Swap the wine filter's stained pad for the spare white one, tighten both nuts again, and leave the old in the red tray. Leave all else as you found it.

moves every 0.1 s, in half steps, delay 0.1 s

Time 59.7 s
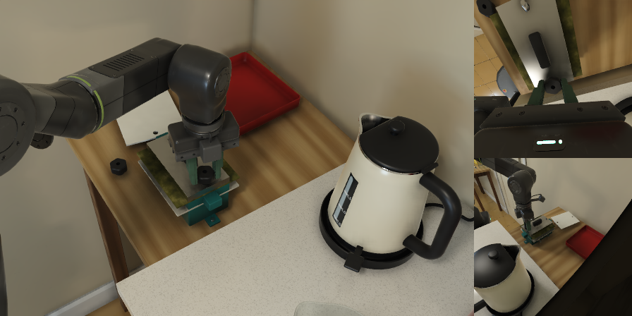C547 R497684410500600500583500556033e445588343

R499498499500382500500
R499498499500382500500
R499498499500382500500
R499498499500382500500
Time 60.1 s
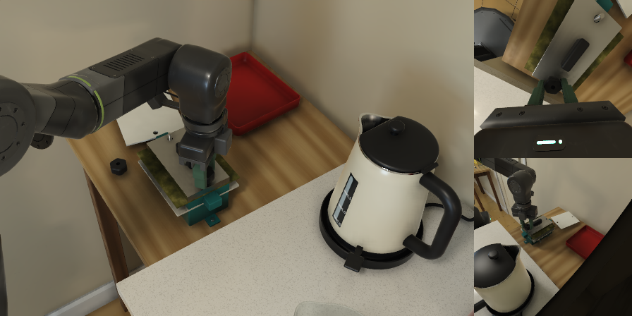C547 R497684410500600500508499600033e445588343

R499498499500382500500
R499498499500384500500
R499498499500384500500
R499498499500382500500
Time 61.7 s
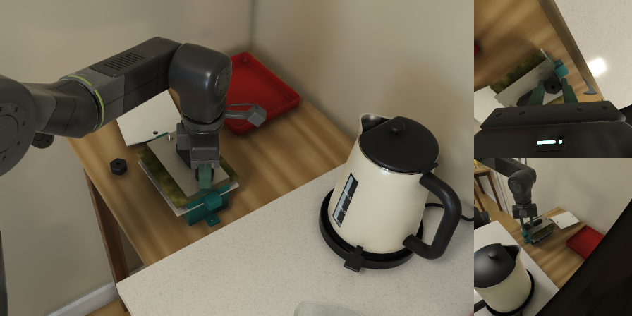C547 R497684410500600500531500405033e445588343

R499498499500390500510
R499498499501432501500
R499498499500476500500
hold
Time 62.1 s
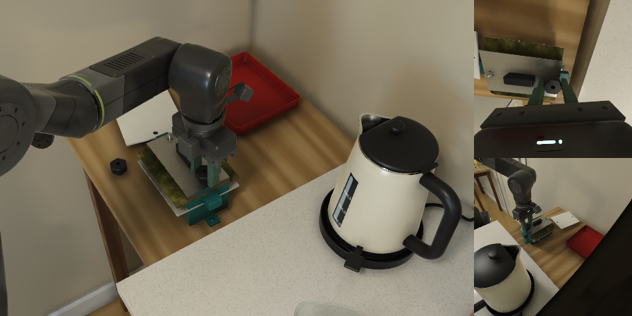C547 R497684410500600500574499433039e445588343

R499498499501500501500
hold
R500498497500508500500
R499500499500548500500
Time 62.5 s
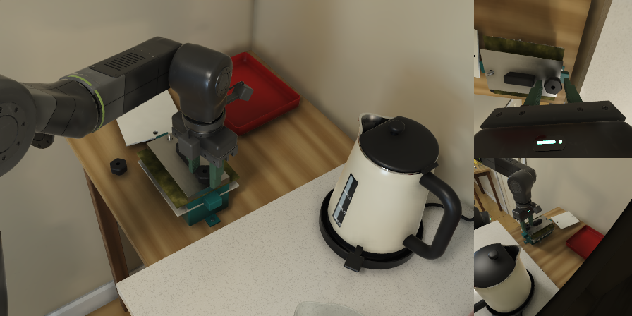C547 R497684410500600500573500432043e445588343

R499500499500592500500
R497498497500612500500
R498498496500616500500
R499498499500616500500
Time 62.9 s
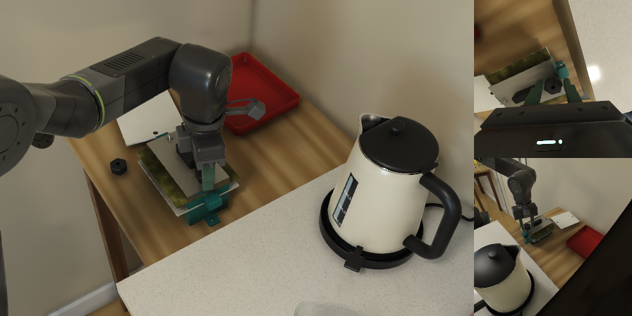C547 R497684410500600500505500400043e445588343

R499498499500616500500
R499498499500614500500
R499498499500614500500
R499500499500616500500
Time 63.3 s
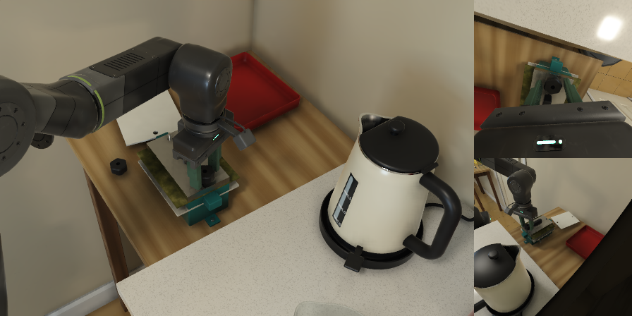C547 R497684410500600500427500432043e445588343

R499500499500616500500
R499498499500616500500
R499498499500608500483
R500498497500568500500
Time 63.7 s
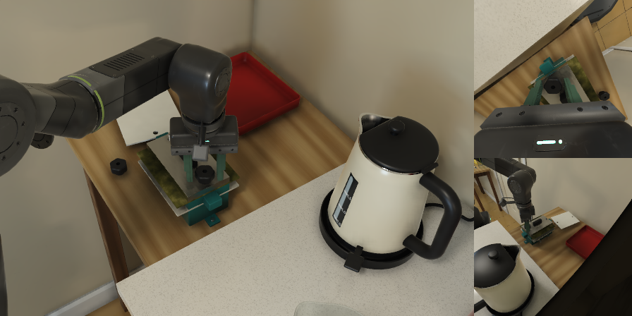C547 R497684410500600500400500510043e445588343

R500498497500524500500
hold
R499498499
hold
R499498499500500500492
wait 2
R499498499500452500500
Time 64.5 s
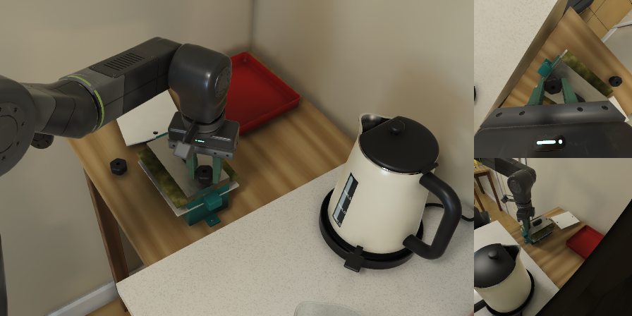C547 R497684410500600500402500521033e445588343

R499498499500402500500
R499498499500386500500
R499498499500384500500
R499498499500384500500
